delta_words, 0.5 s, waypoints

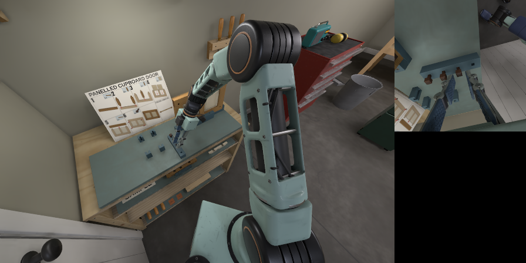R -105 610 405, -38 89 -26, 56 -1 -83, 29. Base. Camera 1525, 0 79 62, 100 0 0

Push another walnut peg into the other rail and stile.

R left 1 down 6 tipaway 1 close 28 B500500500
